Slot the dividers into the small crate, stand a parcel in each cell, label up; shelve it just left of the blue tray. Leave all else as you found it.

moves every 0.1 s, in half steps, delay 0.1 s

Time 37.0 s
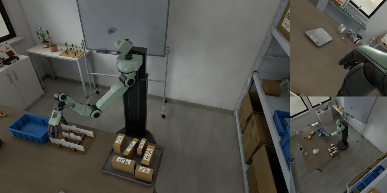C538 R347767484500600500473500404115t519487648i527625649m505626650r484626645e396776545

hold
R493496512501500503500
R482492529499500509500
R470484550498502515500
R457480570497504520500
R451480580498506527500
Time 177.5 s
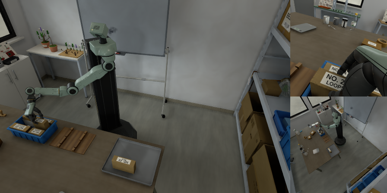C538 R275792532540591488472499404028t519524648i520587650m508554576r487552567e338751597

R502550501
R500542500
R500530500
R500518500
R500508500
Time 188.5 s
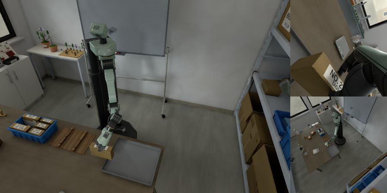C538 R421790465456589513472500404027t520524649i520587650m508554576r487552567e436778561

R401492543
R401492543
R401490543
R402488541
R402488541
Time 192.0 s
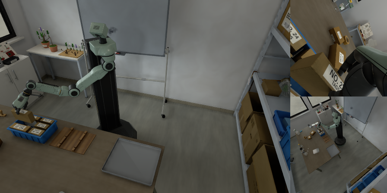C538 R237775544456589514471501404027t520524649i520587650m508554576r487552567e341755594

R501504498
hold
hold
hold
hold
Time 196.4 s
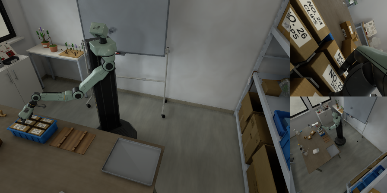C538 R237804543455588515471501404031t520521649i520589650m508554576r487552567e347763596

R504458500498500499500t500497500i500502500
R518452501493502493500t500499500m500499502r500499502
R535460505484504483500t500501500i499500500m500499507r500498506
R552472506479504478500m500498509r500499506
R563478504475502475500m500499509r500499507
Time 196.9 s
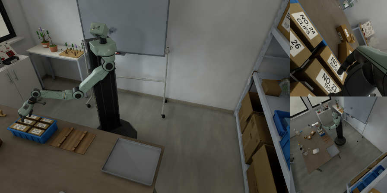C538 R242795543460591510469497405033t520520649i520591650m508553579r487550570e347764597

R573476500472500473500m500500506r500499506
R579470501472496473500m500501504r500499505
R585462498473492474500r500499503
R589458496473490474500
R592454495475486475500
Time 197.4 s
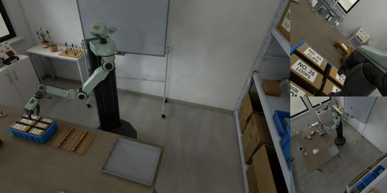C538 R263787542481597486468480407032t520520649i520591650m508553589r487549579e353772603

R593452493478482479500
R591450492478480482500
R593450493479478485500
R592448495482476487500
R593448493483474490500
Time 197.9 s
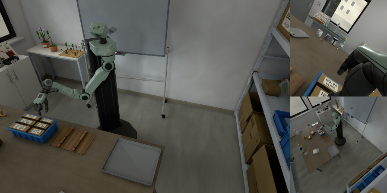C538 R289773540501593464479465409032t520520649i520591650m508553589r487548579e359778608

R591446492484474492500
R593446493484472492500
R592446495485470493500
R592448495486470496500
R592448495487470499500
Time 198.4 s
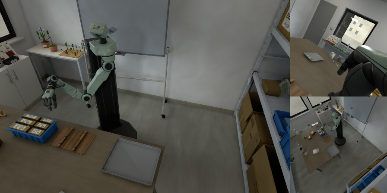C538 R315758538516587453499453412032t520520649i520591650m508553589r487548579e362781608

R592450495487468499500
R589450496487468499500
R586452496488468500500
R586452496488468500500
R588452498490468501500
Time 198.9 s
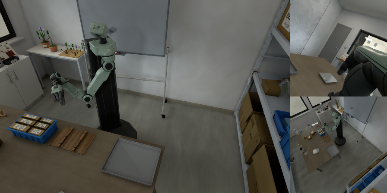C538 R340744537528582450523443421032t520520649i520591650m508553589r487548579e363781606

R587452499490468501500
R587454499490466501500
R587454499492466502500
R589454500492466502500
R590452503493464500500
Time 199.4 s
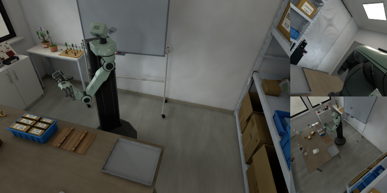C538 R364731537540579453546438436032t520520649i520591650m508553589r487548579e363779598

R590452503495464501500
R591452504496464502500
R595450506496462502500
R595450509499462502500
R596450512499464502500
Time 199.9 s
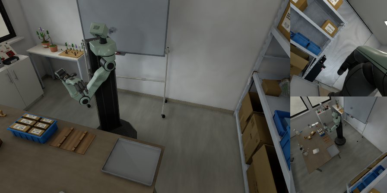C538 R392716540552578466568438461032t520520649i520591650m508553589r487548579e362770581

R597450514501464503500
R596450516503464502500
R590452517505468503500
R583456518505472503500
R562466517503478502500
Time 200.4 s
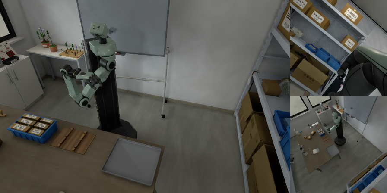C538 R415705544556581484579442481032t520520649i520591650m508553589r487548579e366760564

R541476513503486499500
R519488507501492498500
hold
hold
hold
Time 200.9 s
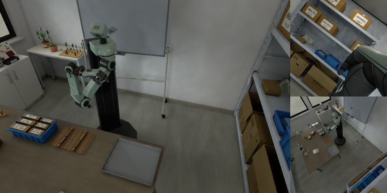C538 R425699548556582493582443490032t520521649i520591650m508553589r487548579e371755555

hold
B498500498
B490500492
B478500480
B467501464
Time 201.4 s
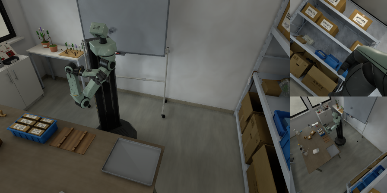C538 R425700548557582493582443490032t520521649i520591650m508553589r487548580e370755557

B459503451
R494496506500502500500 B452504445
B446504444
R502500501 B443505444
B443505444
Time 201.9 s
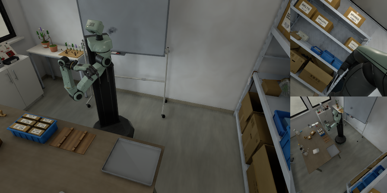C538 R401699568555582485579443478032t520521649i520591650m508553589r487548580e348755583

B445505449
B450505456
B457504463
B466504473
B476503483
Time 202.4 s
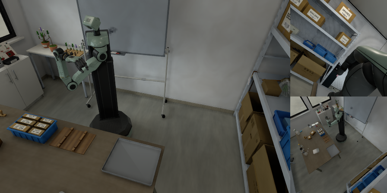C538 R374699597551582475574443464032t520521649i520591650m508553589r487548580e325755621

R503502495 B488503494
R504502493
hold
hold
hold
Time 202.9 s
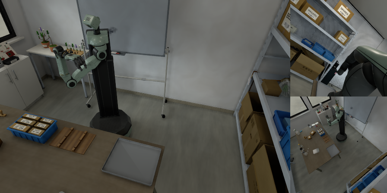C538 R371700603550582474573443462032t520521649i520591650m508553589r487548580e322755629

B500500500
Rt500499501i500502501m500500502
Rt499491502i501511502m499501516r500499507
Rt499480501i504523501m497518542r499500530
Rt500474499i506524499m497554554r497532559
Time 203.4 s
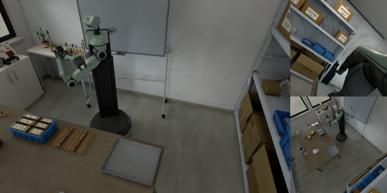C538 R370699603550582474573443462043t519514650i520600652m508553601r487547585e322755629

Rt501477497i506520497m498567539r496573554
Ri504511498m500550514r498572528
Rm500523501
Rr501514498
Rr501505499
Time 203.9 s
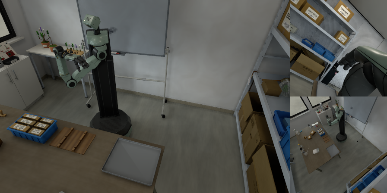C538 R370699603550582474573443462115t520488648i527625649m505623650r483621646e322755629

R500500500t500506501i500499500m500499499r500499500
R494500491505506496500t500509501i500496501m500495500r500494500
R484500481510510492500t499511501i500493501m500492500r500490500
R473500472513516487500t499511500i500491500m500490500r500490500
R465502465517522484500t500511500i500490500m500490500r500490500
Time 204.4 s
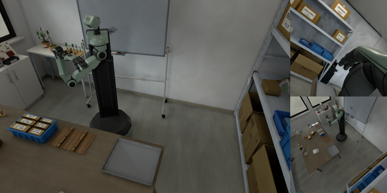C538 R369699601552582475570443457104t520497649i527620650m505620650r484619645e322755630

R461504460519524484500t500510500i500490500m500490500r500490500
R461506460519526484500t500510500i500490500m500490500r500489500
R460506462520526482500t500511500i500490500m500489500r500489500
R459508463520526482500t500511500i500490500m500489500r500490500
R459510463519526484500t500509500i500490500m500489500r500490500
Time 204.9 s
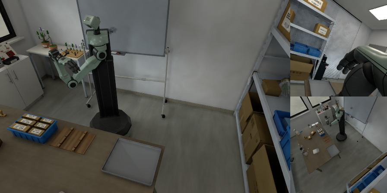C538 R359700591560577477548443433070t519514649i527603650m505603650r484601645e323758632

R461512464519524484500t500501500i500490500m500490500r500495500
R461512467519524484500t500501500i500495500m500495500r500495500
R460512469519524484500t500502500i500496500m500497500
R462514470519524484500t500503500
R462514470520524482500i500497500m500498500r500499500
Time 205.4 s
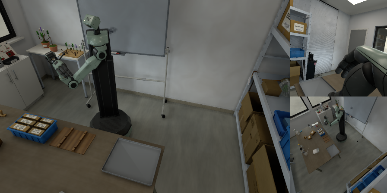C538 R348703581567571478522452415050t519521649i527591650m505590650r484590645e323760634

R463514473519524484500i500499500m500499500
R463516473519524484500
R463518475519524484500
R465518476519524484500
R464516478518524485500
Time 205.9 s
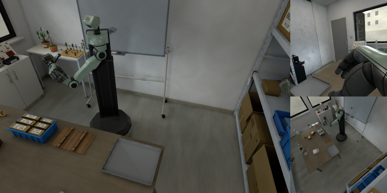C538 R338707573573563475495469405046t520523649i527588650m505589650r484590645e324762635

R464516478518522485500
R466516479518522483500
R468518480517522484500
R467518482517522484500
R468516483517522484500
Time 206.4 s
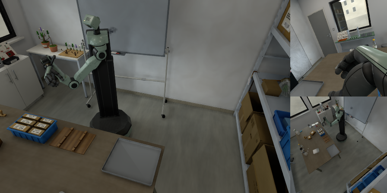C538 R328712567577556470471489405046t520523649i527588650m505589650r484590645e324762635

R468516483517522484500
R468518483516522486500
R470518484514522485500
R472516485514522485500
R471516487514520485500
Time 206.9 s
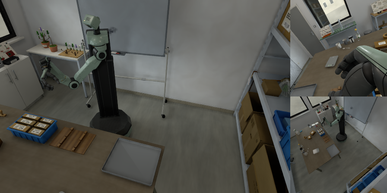C538 R319716562578549462452509413046t520523649i527588650m505589650r484590645e325763635

R471516487514520485500
R471518487513522487500
R472518488513520487500
R473516491511520486500
R473516491511520486500
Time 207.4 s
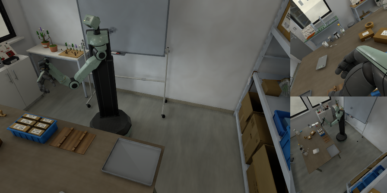C538 R311721558577543453439528426046t520523649i527588650m505589650r484590645e325763635

R475516492511520486500
R475516492513520487500
R476518493512520488500
R476516493510518487500
R476516493510518487500
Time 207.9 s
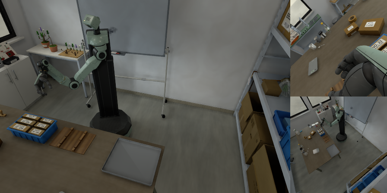C538 R303725555572539443431544442046t520523649i527588650m505589650r484590645e325763635

R476516493510520487500
R478518494510520487500
R480518495509518489500
R480516495507516488500
R479516496507518488500
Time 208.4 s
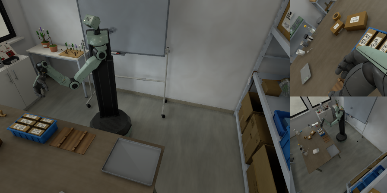C538 R296730553566536434429557459046t520523649i527588650m505589650r484590645e326763634

R479516496509518489500
R480518495509518489500
R482518496506518490500
R482518496506518490500
R480518497509516489500
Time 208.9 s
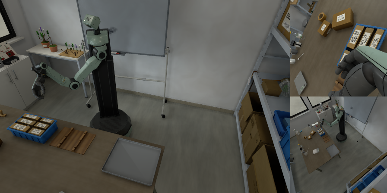C538 R290735551558533426430568476046t520523649i527588650m505589650r484590645e326764634

R482518499509516489500
R482518499506518490500
R483518497506518490500
R484518500508516491500
R484518500508516491500
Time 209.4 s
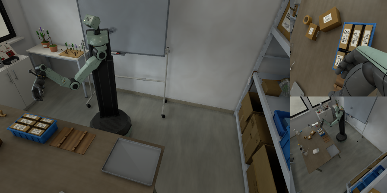C538 R284740550549533420436576492046t520523649i527588650m505589650r484590645e327764633

R484518500506518490500
R484520500506518490500
R484520500508516491500
R487520499508516491500
R487522499506516490500
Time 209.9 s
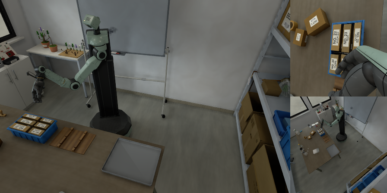C538 R279745550539535415443582507046t520523649i527588650m505589650r484590645e327764633

R486522501505516491500
R487522502507518493500
R487522502508518491500
R487524502508518491500
R487524502506518490500
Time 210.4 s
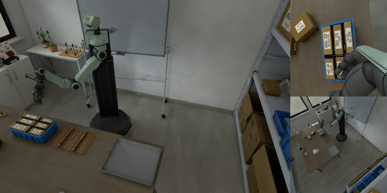C538 R275752550529537412453586521046t520523649i527588650m505589650r484590645e328764632

R487526502506518490500
R489526503507516493500
R489526503507518493500
R489528503508518491500
R491530504508518491500
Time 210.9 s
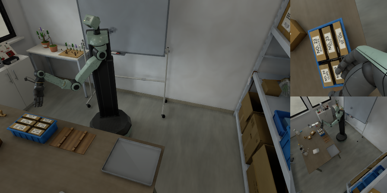C538 R271759550517540410465588533046t520523649i527588650m505589650r484590645e330765632

R491530504508520491500
R492532505510520492500
R492532505510518492500
R495520504506512494500
hold
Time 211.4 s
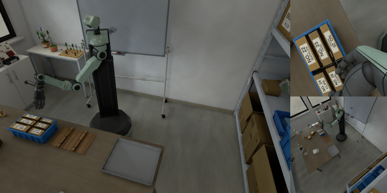C538 R268768552505547412480587545046t520523649i527588650m505589650r484590645e331766631

hold
R500500500
R500502500
R498516503503508495500
R496530507507518493500
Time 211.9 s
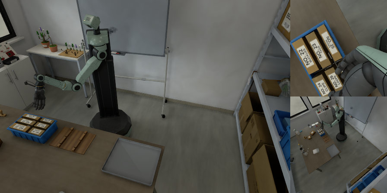C538 R267770552503548412482587547046t520523649i527588650m505589650r484590645e331766631

R496540507510522492500
R496544507511522490500
R497548510512522491500
R498550511512522491500
R502554513513524489500
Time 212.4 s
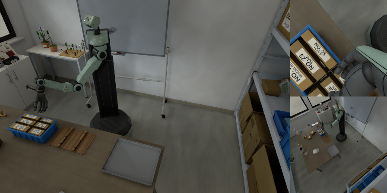C538 R265782555490557418500582557046t520523649i527588650m505589650r484590645e333767630

R502556515515526490500
R505558515517522492500
R507558516521518492500
R506546513521510492500
R504530509516504493500
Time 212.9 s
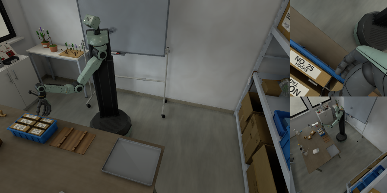C538 R266798559480570432519571568046t520523649i527588650m505589650r484590645e336769629

R501514505508502498500
R502504501504500500500
hold
R500498500500500500500
R500500500
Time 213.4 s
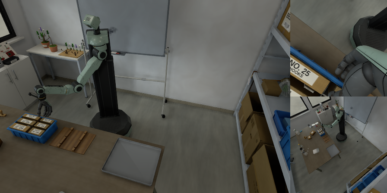C538 R266801560481575436521567572046t520523649i527588650m505589650r484590645e336767627

R499512497
R501526494
R501532494
R500530496
R500528500
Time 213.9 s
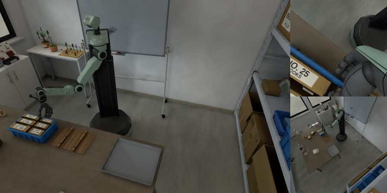C538 R266807559481574436521567571046t520523649i527588650m505589650r484590645e336768627

R502526501
R500514500
R500504500
hold
Rt500502500i500498500m500499500r500499500
Rt500505500i500494500m500495500r500495500
Rt500505500
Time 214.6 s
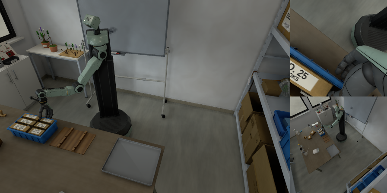C538 R266811559481574436521567571046t520523649i527588650m505588650r484589645e337769628

Rt500505500i500494500m500495500r500495500
Rt500505500i500494500m500495500r500495500
Rt500505500i500494500m500495500r500495500
Rt500505500i500494500m500495500r500495500
Rt500505500i500494500m500495500r500495500
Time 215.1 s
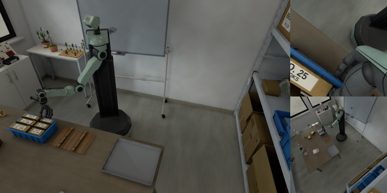C538 R266811559481574436521567571028t520531649i527578650m505580650r484581645e337769628

Rt500505500i500494500m500495500r500495500
Rt500505500i500494500m500495500r500495500
Rt500502500i500494500m500495500r500495500
Rt500500499i500493500m500495500r500495500
Ri500493499m500495500r500495500
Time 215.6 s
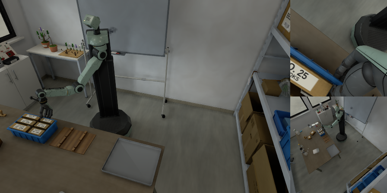C538 R266811559481574436521567571014t520537649i527568651m505572650r484573645e337769628

Ri500498499m500495500r500498500
Rt500501500m500495500r500501500
Ri500498499m500498500r500499500
Rt501510498i500493498m500498498r500499499
Rt501512497i500492498m500497498
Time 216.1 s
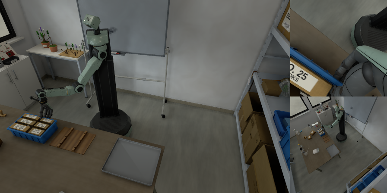C538 R266811559481575436521567571011t520535649i527565650m505566651r484570646e337769628

Rt501512497i500492498m500496498r500498499
Rt501512497i499491497r500499500
Rt501513496
Rt501515496i499490496m501496498
hold
R500500500t501516495i500489496m501495498r500498500
R495500511t501517495
R489500526t501518494i499488495r500498499
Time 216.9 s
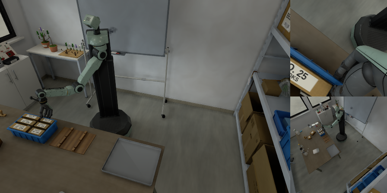C538 R266811560482575436521566572009t520536649i528563650m506565649r484569645e337769628

R480500544t501520494r500497499
R476498555t502522493i499488495r500498499
R474498559499500502500
R474498559499498502500t503524492i499488495
R476498558499496502500
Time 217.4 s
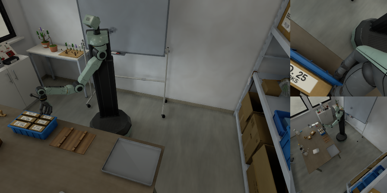C538 R260811573483575436520566572008t519536648i528562650m506565649r484569645e335772635

R476498558497494501500t503526492i498486495m500496499
R475498557497494501500
R476500555499494502500t503527491i499484493m500495498r501497499
R476500555499494502500t504528490
R476500555500494500500t504530489i500483492
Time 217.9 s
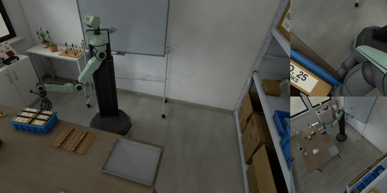C538 R254811588488575435514566573008t519536649i526563650m505565649r484568645e332774642

R475498557500494500500
R475498557497494501500t505531488i500482492m500494497
R476500555497494501500
R476500555499494502500t505532487i500481491
R477498554499496502500t505533487i499481491m501493497
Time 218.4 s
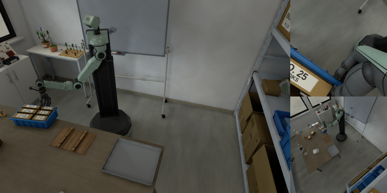C538 R248811601493575434509566574008t520537648i527563650m505565649r484568645e329773648

R478498552497496501500t504534487i498480491
R481500542t504535486r500497499
R486498531497498501500t505536485i501479490
R492498516
Rt505538484i498478489m500492497
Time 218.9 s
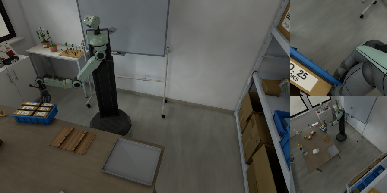C538 R243811612496575434506566575007t519537648i525563650m506565649r484568645e326773654

hold
hold
Rt503522493i500487495m500496498r500498499
Rt500502500i499499500m500499500r500499500
Rt499500500i499500500m500501500r500501500
Rt500500499i499500500
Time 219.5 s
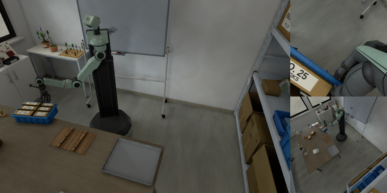C538 R243811612495575434506566575009t519536649i527564650m505565649r484568645e326773654

Rt500500499i499500499m500502500r500502500
Ri499501499m500502500r500502500
Rt500497500i499504499m500505500r500505500
Rt500494500i500514500m500510500r500508500
Rt501491501i501517500m500513501r500511501
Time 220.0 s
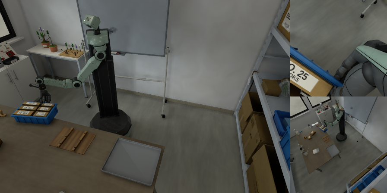C538 R243811612495574433506567574015t519534648i525566650m505568649r484571645e326773654

Rt501491500i502515500m500513500r500512501
Ri502509500m500510500r500509500
Rt500498500m500506500
Rr500502500
Rt500502500
